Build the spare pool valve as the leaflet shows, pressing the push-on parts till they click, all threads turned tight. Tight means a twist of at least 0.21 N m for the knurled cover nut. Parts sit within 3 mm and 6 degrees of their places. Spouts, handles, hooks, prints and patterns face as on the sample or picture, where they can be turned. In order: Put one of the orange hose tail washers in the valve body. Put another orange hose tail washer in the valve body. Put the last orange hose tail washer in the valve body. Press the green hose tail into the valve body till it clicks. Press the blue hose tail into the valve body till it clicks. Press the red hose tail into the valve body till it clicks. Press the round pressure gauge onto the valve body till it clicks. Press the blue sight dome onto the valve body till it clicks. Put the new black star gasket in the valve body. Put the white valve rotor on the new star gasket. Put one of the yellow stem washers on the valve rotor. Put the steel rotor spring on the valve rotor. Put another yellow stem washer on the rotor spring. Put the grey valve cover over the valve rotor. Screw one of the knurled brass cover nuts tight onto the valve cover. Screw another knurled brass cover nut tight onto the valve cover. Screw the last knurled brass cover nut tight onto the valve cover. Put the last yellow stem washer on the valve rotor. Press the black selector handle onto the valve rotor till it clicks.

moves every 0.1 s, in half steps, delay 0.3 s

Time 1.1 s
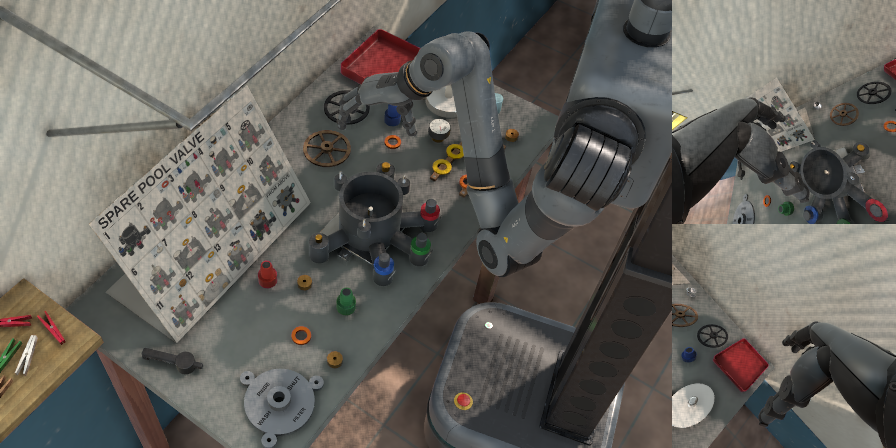C553 R561769629500600500407500537096t517487622i529606624m506607625r482607621e659765598 L518772512500600499593499463096t517513622i529394623m506393625r482393621e574793458

hold
R495508488500494500500 L493508485e492502477
R486520469500486500500 L480518467500502500500e487506449
R475532448500476500500 L466530442500506500500e502508436
R469542430500468500500 L453540423502508500500e510508416
R465548423500464500500 L448544414502508500500e507502396
R465550423500462500500 L448544412500506500500e516496407
R465550423500462500500 L450544414500506500500
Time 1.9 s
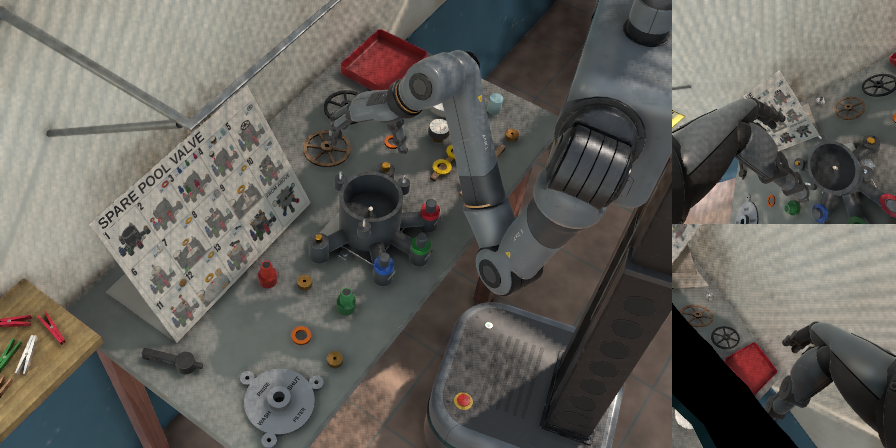C553 R556775619500600500402500521096t517487622i529606623m506607625r482607621e659766597 L511779501500600499591499459096t517513622i529394623m506393625r482393621e573794444

R467550426498464500500 L450544416500508500500
R467550426498464500500 L450546414500508502500
R465550423498464502500 L448546414500506502500
R465550423500464502500 L448546412500506500500
R467550426500464500500 L448544414500506500500
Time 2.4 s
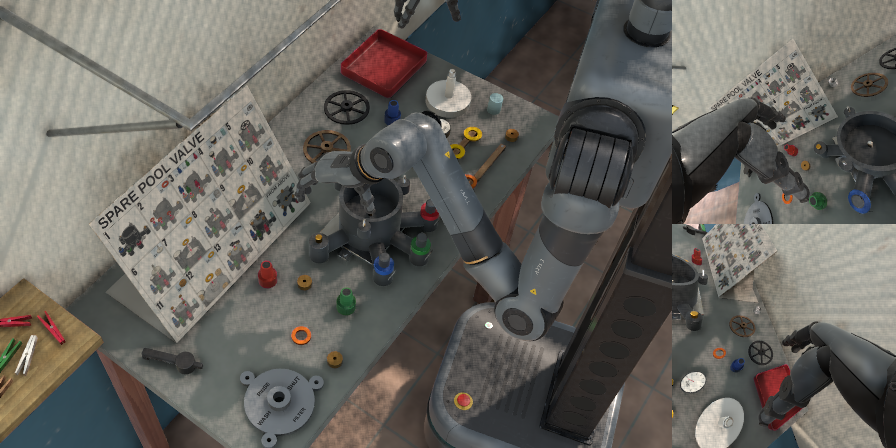C553 R546789598500600500401501486096t517487622i529606623m506607625r482607621e655768597 L497791477500600500588499452096t517513622i529394623m506393625r482393621e579793426

R470544434498468500500 L453540425500506502500
R476536444498474500500 L464532439500506502500
R484522465500482502500 L479520462
R495508488 L493508485
L500500498
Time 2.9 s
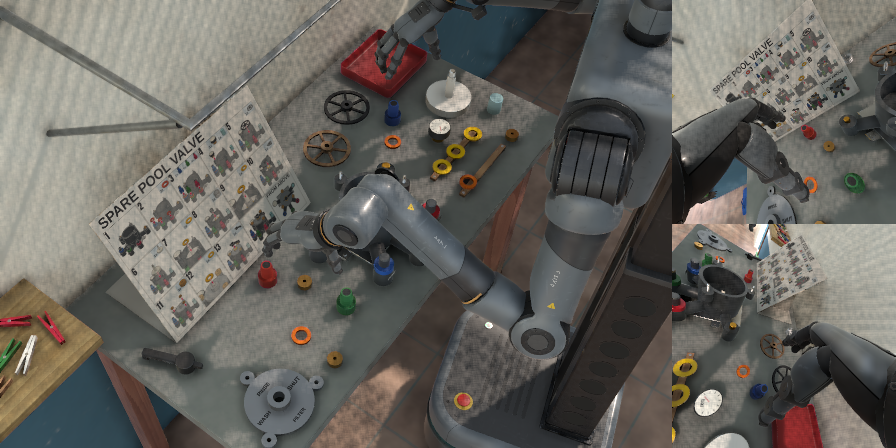C553 R538801581501600500409501458096t517487622i529606623m506607625r482607621e647771598 L485801457500600500585500448096t517513622i529394623m506393625r482393621e581791419

hold
R500500500
hold
hold
Rm500492500r500498500
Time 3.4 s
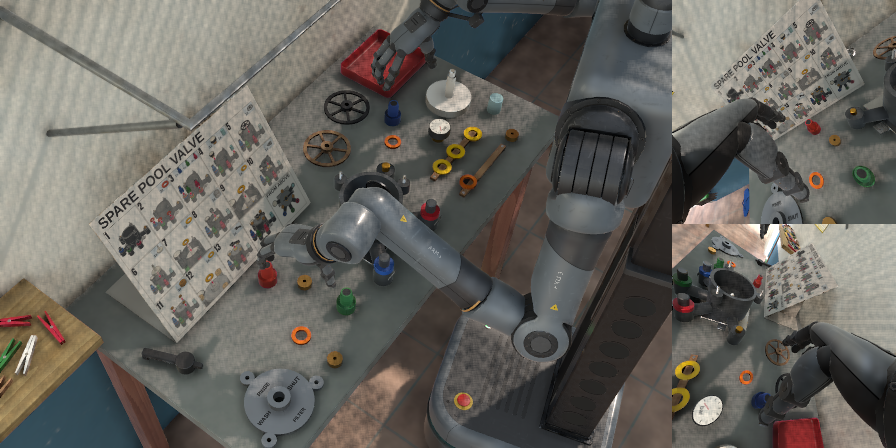C553 R537803578500600500412500453096t517487622i529606623m506607625r482607621e645772598 L483803454500600500585500447096t517513622i529394623m506393625r482393621e581790417

Rm500470495r502475501
Rm500448475r505446485
Ri500499500m500450455r504442459
Rm500471459r502464447
Rr500488467
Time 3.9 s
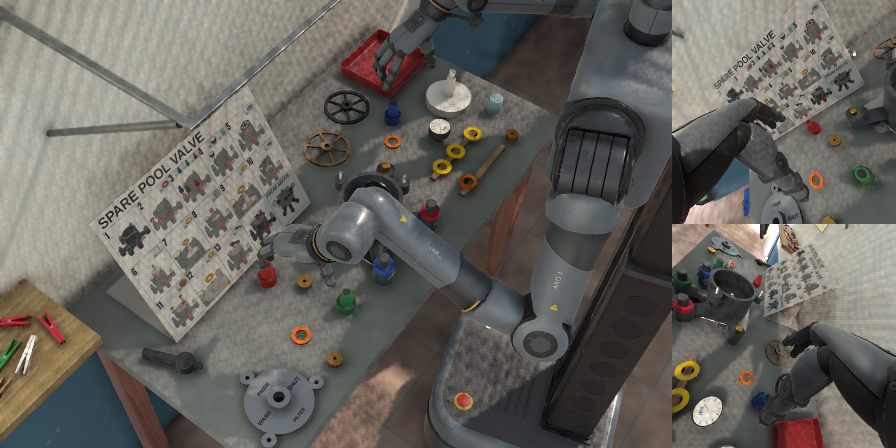C553 R537803578500600500412500453091t517487622i529606623m506584622r484589622e645772598 L483803454500600500585500447096t517513622i529394623m506393625r482393621e581790417

hold
Rm500500498r500500495
Rm500500499
Lm500508500r500502501
Lm500530495r502525501
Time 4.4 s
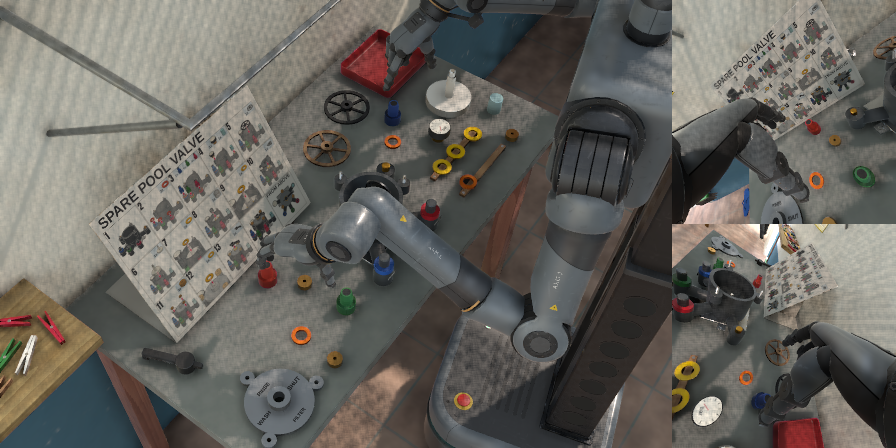C553 R537803578500600500412500453071t517487622i529605624m506544576r487540570e645772598 L483803454500600500585500447096t517513622i529394623m506393625r482393621e581790417

Li500501500m500552475r505554485
Lm500550455r504558459
Lm500529459r502537448
hold
hold
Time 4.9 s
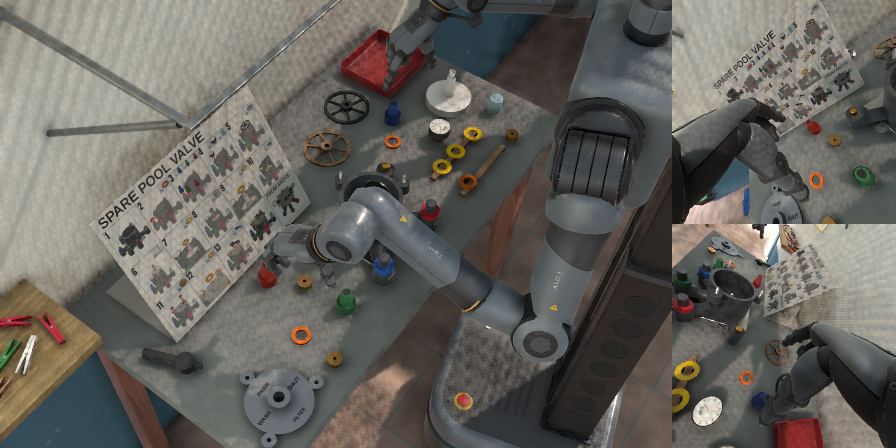C553 R537803578500600500412500453071t517487622i529605624m506544575r487540567e645772598 L483803454500600500585500447075t517513622i529395624m506447599r487448604e581790417

Lm500500498r500500495
R500504500t500503501i499492501 L500504498500498500500t500497501i499508502m500500499
R496518496t500508502i499486502 L499518492500486500500t500492502i499514502
R491540489t500512501i499485497 L499538488500474500500t500488501i499515498
R487564485t500511501i499487492 L497564482500462500500t500489501i499511495
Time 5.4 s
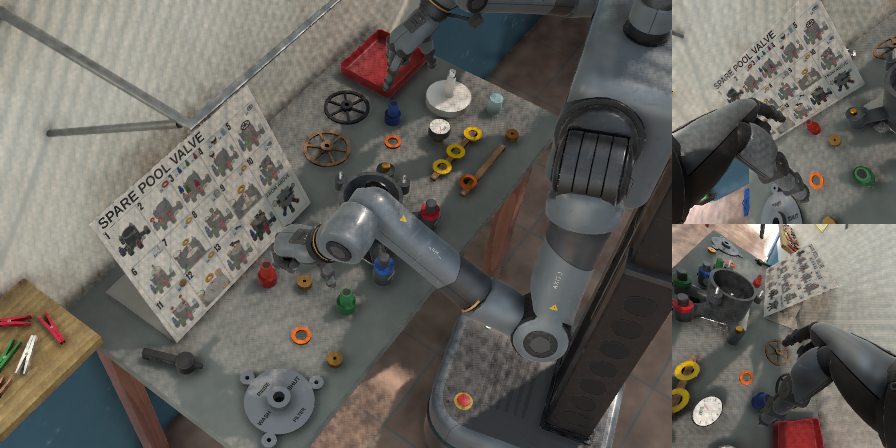C553 R537803578500600500412500453069t517488622i529602624m506544575r487540567e645772598 L483803453500600500585500447069t517512622i529397624m506456575r487460567e581790417

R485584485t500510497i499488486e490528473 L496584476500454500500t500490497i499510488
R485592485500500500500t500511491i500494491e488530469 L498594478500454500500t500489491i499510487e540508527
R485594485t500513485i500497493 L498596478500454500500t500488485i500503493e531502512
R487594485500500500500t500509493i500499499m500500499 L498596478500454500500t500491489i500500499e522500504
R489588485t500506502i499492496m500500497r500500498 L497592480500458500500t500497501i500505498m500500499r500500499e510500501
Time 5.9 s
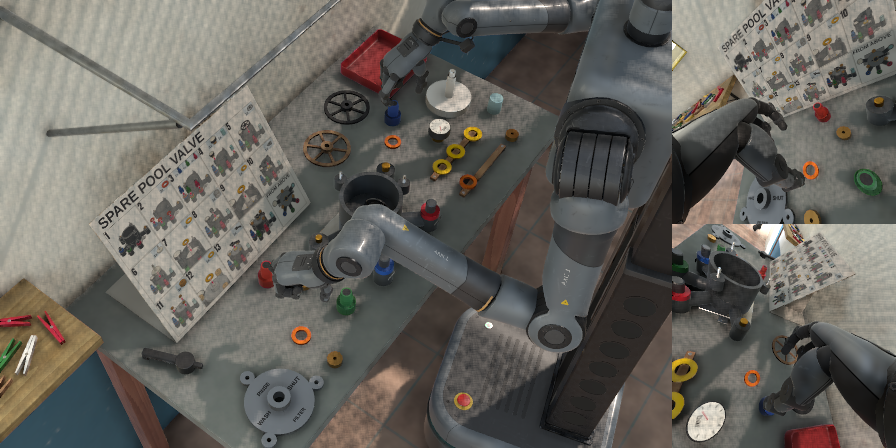C553 R533822574500600500412500453039t517506621i527579612m506544575r487540567e642778592 L482821448500600500598500480039t517494621i527420613m506456575r487460567e590793424

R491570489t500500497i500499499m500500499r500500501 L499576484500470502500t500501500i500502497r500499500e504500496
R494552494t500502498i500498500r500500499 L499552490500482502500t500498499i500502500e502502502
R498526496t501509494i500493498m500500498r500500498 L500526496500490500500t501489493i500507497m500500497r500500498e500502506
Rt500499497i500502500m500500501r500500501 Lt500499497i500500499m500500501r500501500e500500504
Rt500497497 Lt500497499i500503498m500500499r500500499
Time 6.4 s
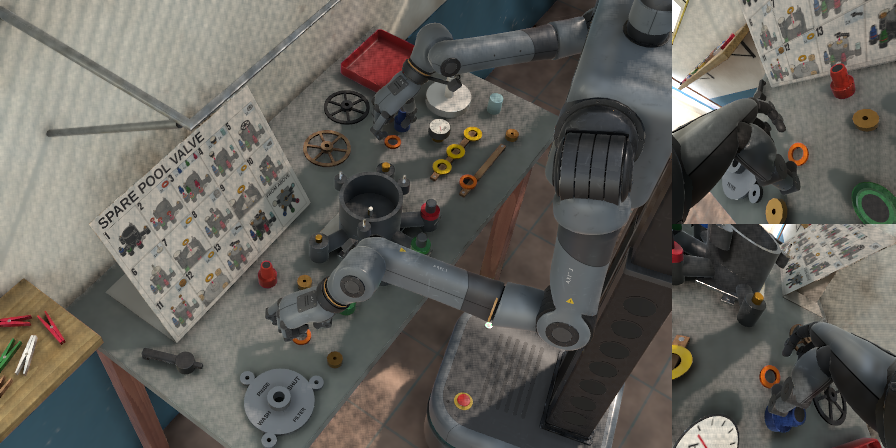C553 R530843571500600500412500453027t517516611i527576609m506544574r487540566e638783587 L482843443500600500599500513030t517486612i527423610m506456574r487459566e593793424

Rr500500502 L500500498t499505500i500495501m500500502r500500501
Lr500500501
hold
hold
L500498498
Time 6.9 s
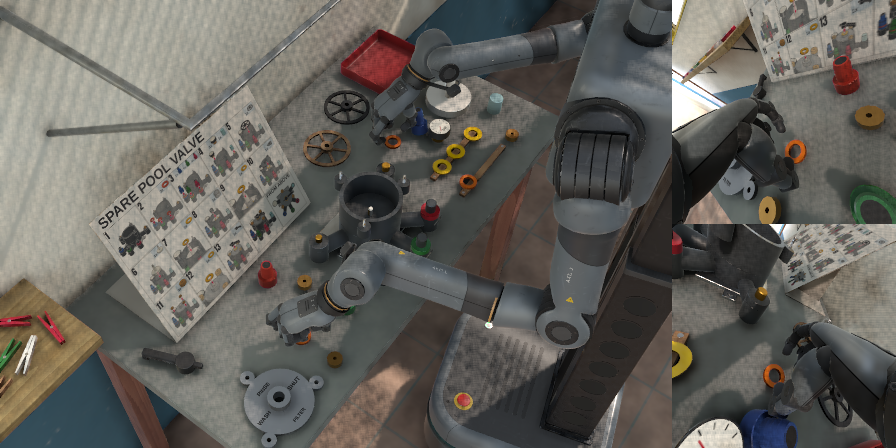C553 R530844571500600500412500453028t517516608i527577609m506544575r487540567e638783586 L482844443500600500599500514027t517483608i527424609m506456575r487460566e593793424

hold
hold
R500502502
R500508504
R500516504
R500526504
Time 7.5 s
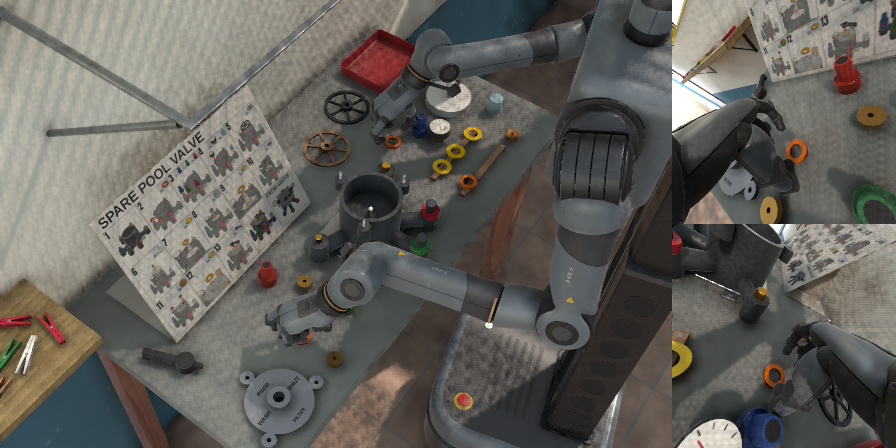C553 R530844571500600500412500453029t517515608i527578609m506544575r487540567e638783586 L482844443500600500599500514029t517485608i527423609m506456575r487460567e593793424

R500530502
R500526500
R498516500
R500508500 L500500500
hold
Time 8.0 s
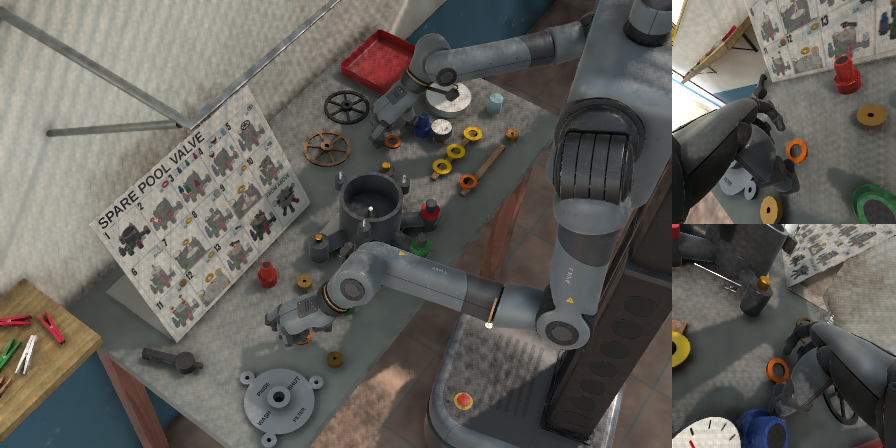C553 R530850572500600500412500453029t517515608i527578609m506544575r487540567e637784585 L482844443500600500599500514029t517485608i527423609m506456575r487460567e593793424

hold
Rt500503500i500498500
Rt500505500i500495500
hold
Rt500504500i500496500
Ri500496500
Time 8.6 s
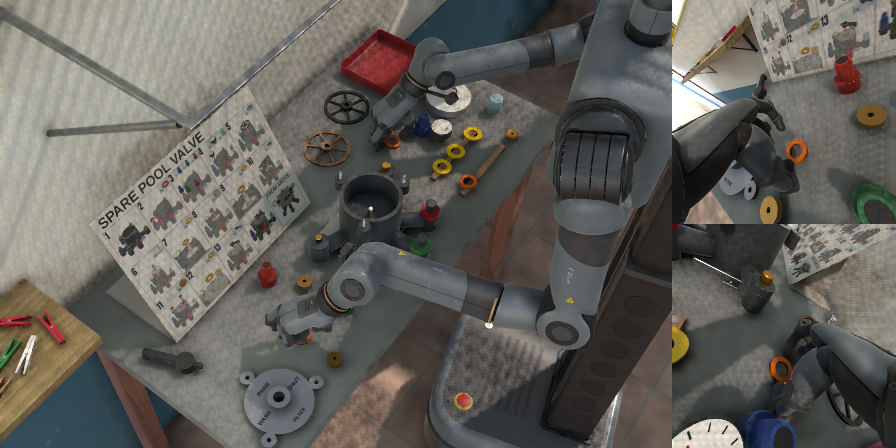C553 R530851572500600500412500453027t517517608i527576608m506544575r487540567e637784585 L482844443500600500599500514029t517485608i527423609m506456575r487460567e593793424

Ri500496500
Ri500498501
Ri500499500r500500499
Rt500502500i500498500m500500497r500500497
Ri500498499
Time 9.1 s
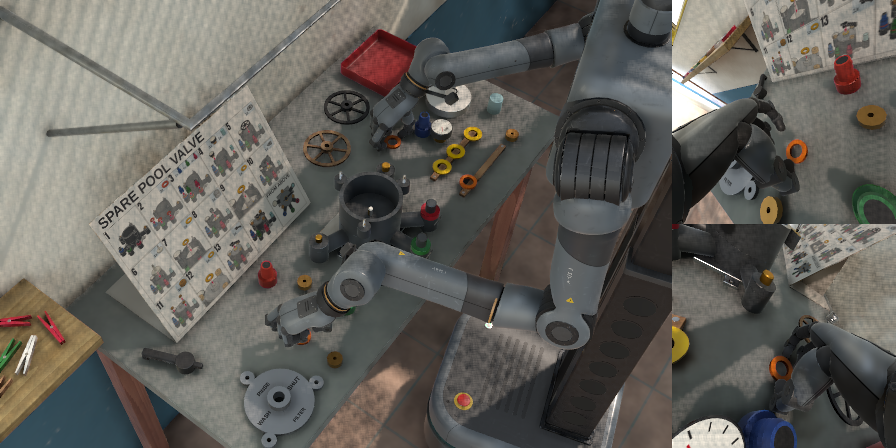C553 R530851572500600500412500453020t517521607i526570608m506544575r487540567e637784585 L482844443500600500599500514029t517485608i527423609m506456575r487460567e593793424

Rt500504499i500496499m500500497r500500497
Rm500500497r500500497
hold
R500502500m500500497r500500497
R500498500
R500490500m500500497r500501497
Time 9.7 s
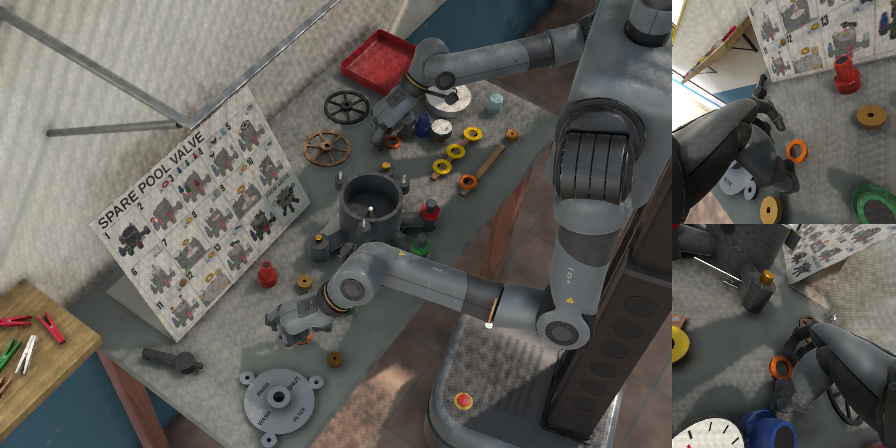C553 R530851572500600500412500453019t517522607i526570608m506544570r487540562e637784585 L482844443500600500599500514029t517485608i527423609m506456575r487460567e593793424

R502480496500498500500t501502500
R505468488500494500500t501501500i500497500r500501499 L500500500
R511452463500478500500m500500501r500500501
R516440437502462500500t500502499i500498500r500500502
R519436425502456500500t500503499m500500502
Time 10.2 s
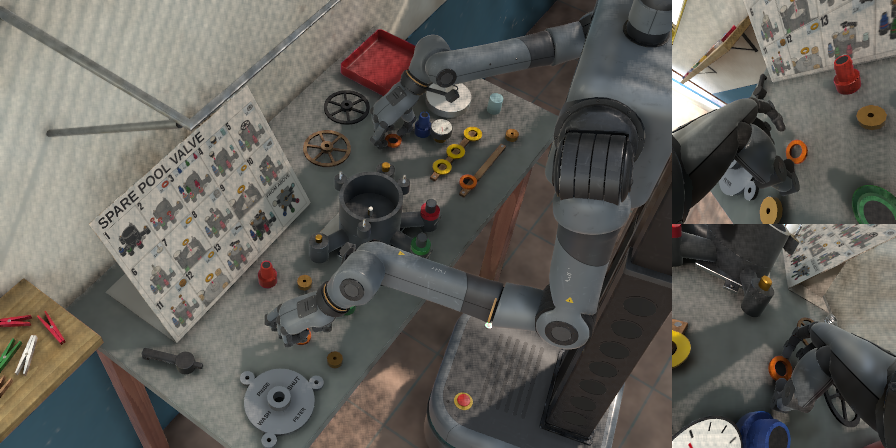C553 R530848571500600500412500452018t517522608i526569608m506544566r487541559e637784586 L482844443500600500599500514029t517485608i527423609m506456575r487460567e593793424

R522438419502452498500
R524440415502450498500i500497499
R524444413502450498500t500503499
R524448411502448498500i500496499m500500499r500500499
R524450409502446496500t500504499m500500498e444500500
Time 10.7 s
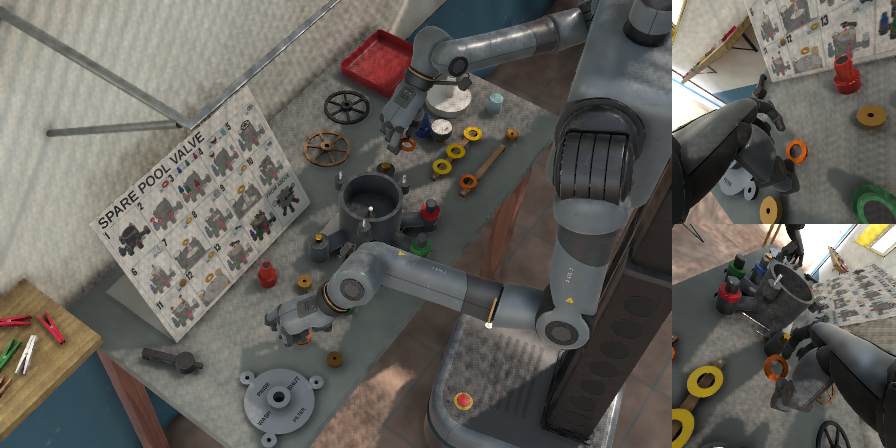C553 R536830551500600503439502421017t517523608i526568609m506544568r487541560e634779593 L482844443500600500599500514029t517485608i527423609m506456575r487460567e593793424

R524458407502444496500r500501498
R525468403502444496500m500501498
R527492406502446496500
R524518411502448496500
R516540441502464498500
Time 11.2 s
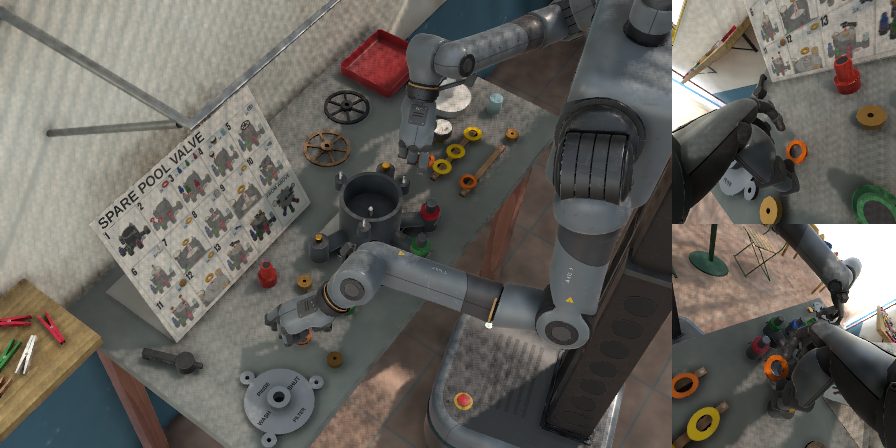C553 R542819529500600505481505402016t517523608i526568609m506544566r487542559e622778593 L482844443500600500599500514029t517485608i527423609m506456575r487460567e593793424

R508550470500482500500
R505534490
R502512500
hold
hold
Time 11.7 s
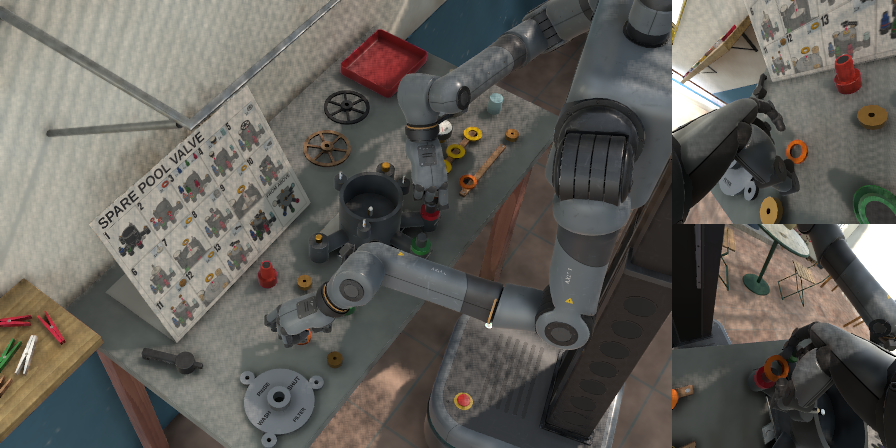C553 R546827512499600507514507401017t517523608i526568609m506545565r487542558e609780587 L482844443500600500599500514029t517485608i527423609m506456575r487460567e593793424

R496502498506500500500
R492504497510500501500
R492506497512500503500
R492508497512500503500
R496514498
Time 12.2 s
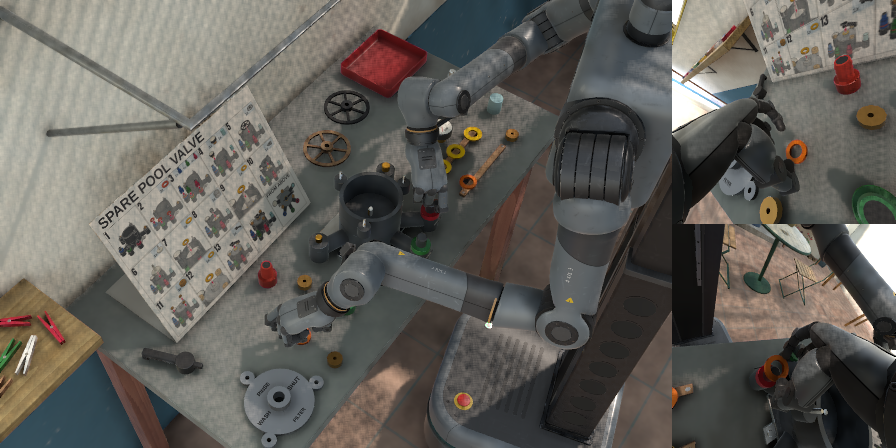C553 R546827512499599510514510401017t517523608i526568609m506545565r487542558e609780586 L482844443500600500599500514029t517485608i527423609m506456575r487460567e593793424

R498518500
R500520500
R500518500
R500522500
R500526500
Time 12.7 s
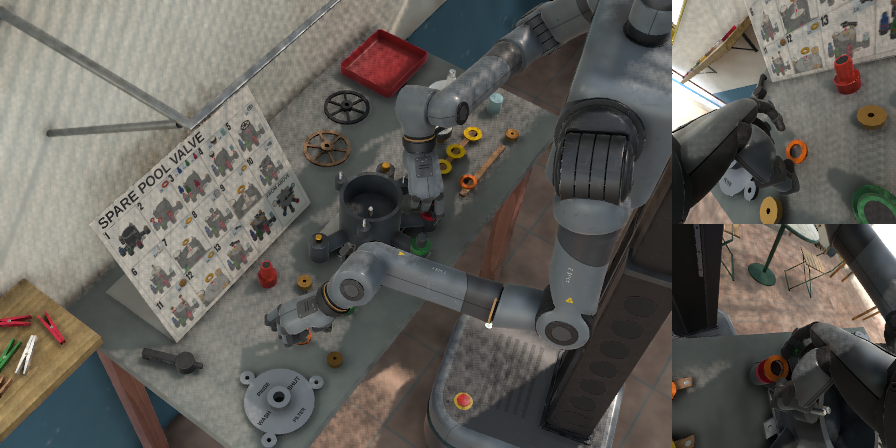C553 R544831512498599516514516402017t517523608i526568609m506545565r487542558e606780585 L482844443500600500599500514029t517485608i527423609m506456575r487460567e593793424

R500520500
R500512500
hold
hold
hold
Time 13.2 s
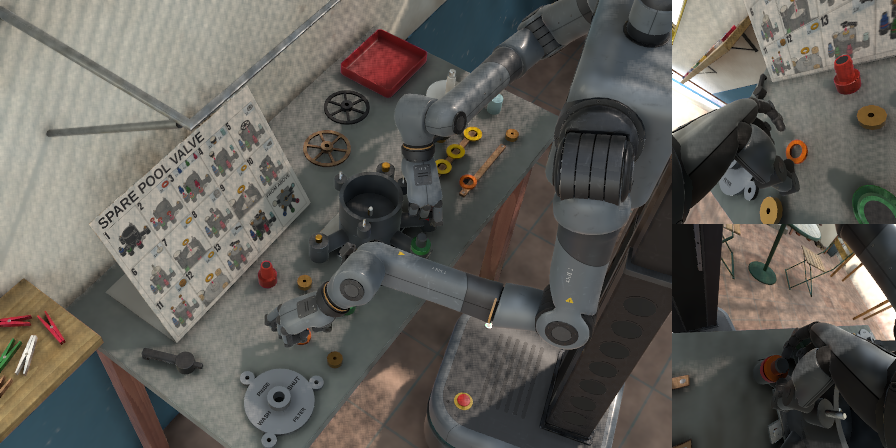C553 R544837512498599516514516402017t517523608i526568609m506545565r487542558e606781583 L482844443500600500599500514029t517485608i527423609m506456575r487460567e593793424

R500502500t501502499i500498499 L500510500
Rt500500499i500499500 L502520500
Rt500499500i500501500 L502528500
Rt500498500i500502500 L502534500
Rt500497500i500503500 L500528500
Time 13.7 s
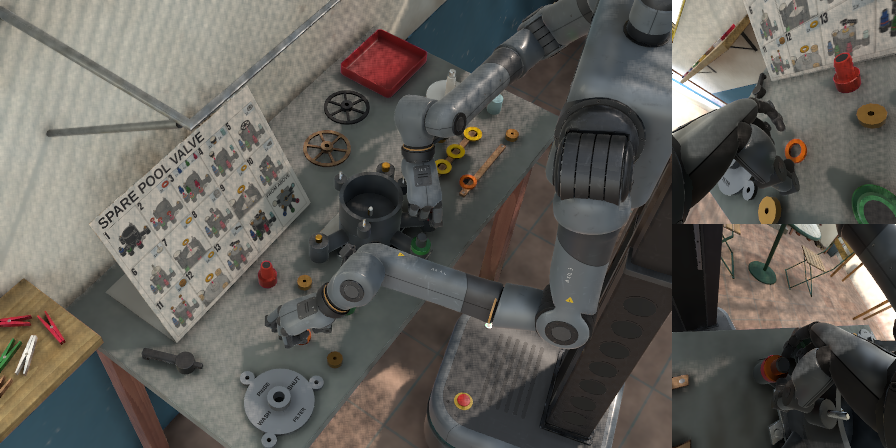C553 R544837512498599516514516402017t517523608i526568609m506545565r487542558e606781583 L482846443500600500599500514029t517485608i527423609m506456575r487460567e593793424

Rt500497500i500504500 L500518500e497498490
Rt500497500i500506501m500499504r500499503 L500508500e497496486
Rm500500505r500499505 L500508498498500500500t501500500
Ri500502500m500500506r500499505
Rm500500505r500499505 Lt501501500i500499500
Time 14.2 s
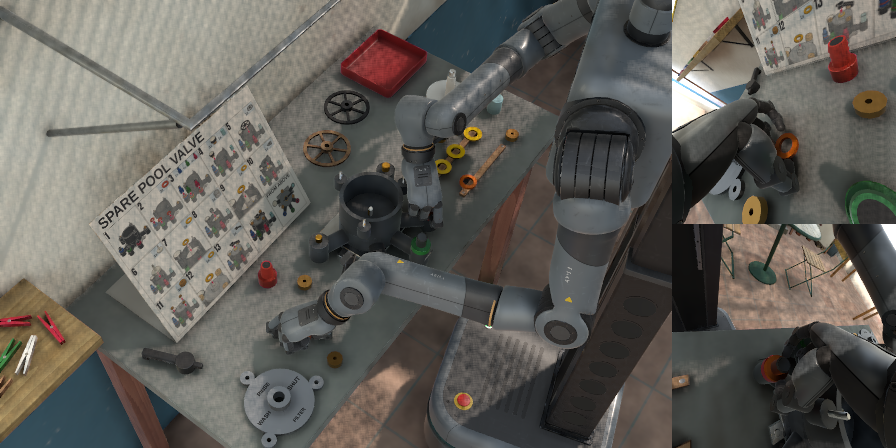C553 R544837512498599516514516402023t517519608i526573609m506545566r487542559e606781583 L482851443500600501599500514029t517485608i527423609m506456575r487460567e592793424

Rt501500500m500499504
hold
Rr500500501 L500506500500500500500
hold
hold
R498500500 Lt500495500i499505500
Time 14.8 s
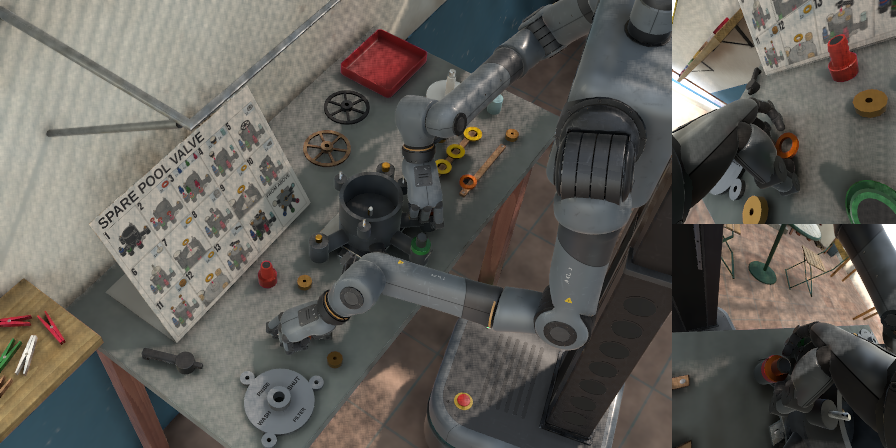C553 R544837512498599516514516402024t517518608i527575609m506543574r487540566e606781583 L482851443500600500599500514029t517485608i527422609m506456575r487460567e592793424

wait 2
Lt500496500i500505500
hold
Li499504500
Lt500502500i500500501
Lt500499500i500502500m500500499r500500499
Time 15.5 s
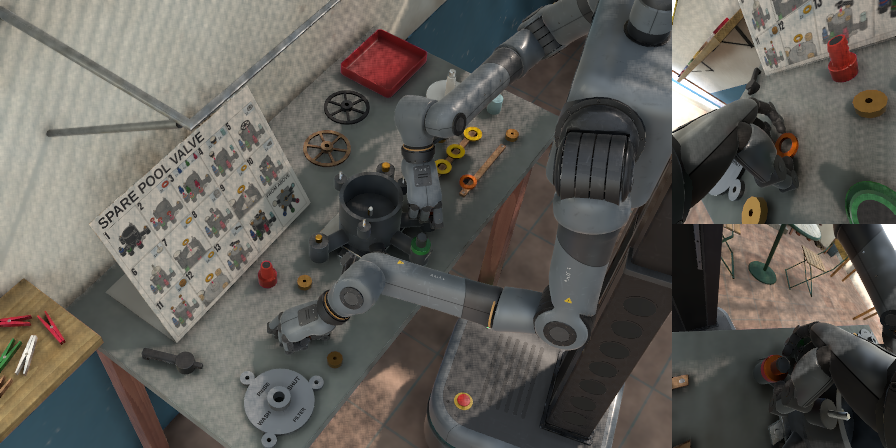C553 R544837512498599516514516402024t517518608i527575609m506543574r487540566e606781583 L482852443500600500599500514022t517481607i526428608m506456575r487460567e592793424

Lt500498500i500502499m500500497r500500497
hold
Lt501497500i500504499m500500497r500500497
Lt500497500m500500497r500500497
Lm500500497r500500497
hold
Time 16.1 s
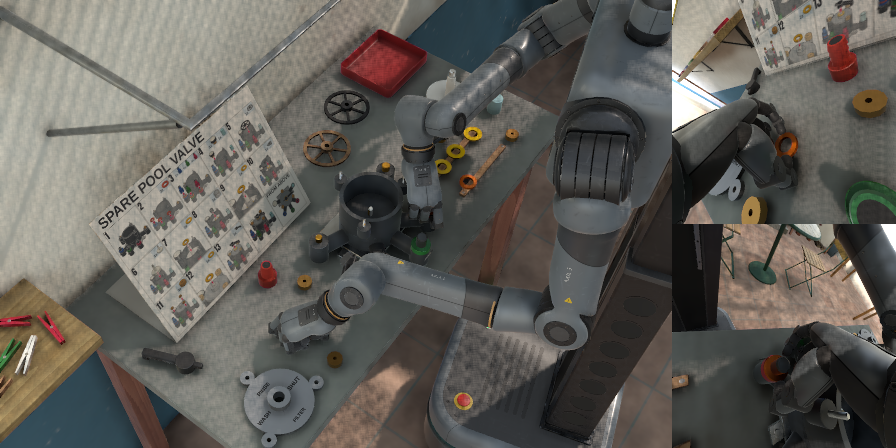C553 R544837512498599516514516402024t517518608i527575609m506543574r487540566e606781583 L482852443500600500599500514019t517479607i526430608m506456572r487460564e592793424

Lm500500497r500499498
R498490500t500495501i501504501 L500502498
R498472500 L500498498
R499450510500508500500i500503501 L500488498m500499498r500499498
R502428528500524502500e527494522 L502476500
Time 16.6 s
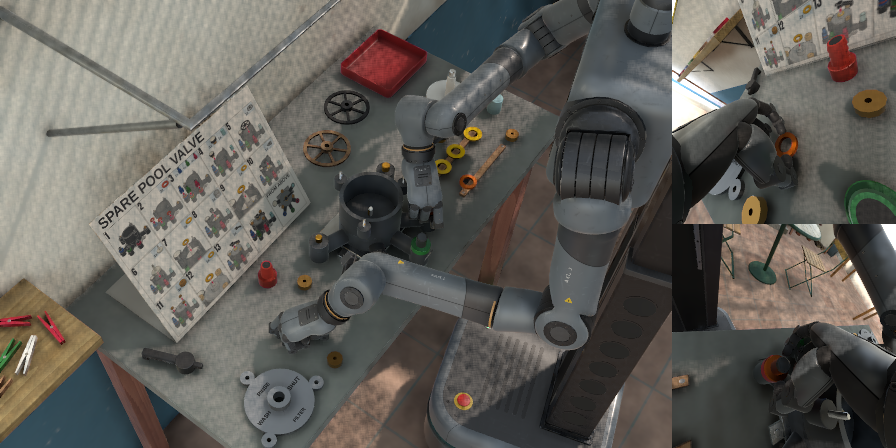C553 R544837512498599516514516402025t517518608i527575609m506543574r487540566e606781584 L482852443500600500599500514018t517478607i526431609m506456568r487459560e592793424

R507430551502542504500e552496530 L511458509500502500500
R509450571500558504500e576496533 L527436522500504498500t501496499i500504499
R510468583500568506500 L542430535500508498500
R510482585500572506500 L555440548500512498500
R508490585498572506500 L564454555500512496500
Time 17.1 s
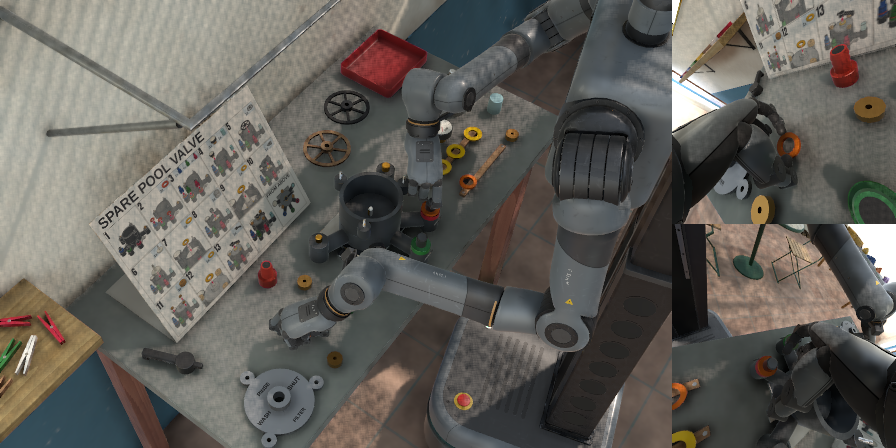C553 R544822520499599517491516402031t517513609i527579610m506543574r487540566e617780590 L484845444500600500599500513018t517478608i526432608m506455565r487458558e595793422

R508496585498572506500 L568466557500512496500
R510500585498570506500e593498484 L570476561500514496500e537490489
R510502585497570508500e590500472 L574482563500514496500e533488484
R508506585497570508500e581502463 L574488561500514496500e533488488
R508508585495570508500 L574492561500514494500e529486488
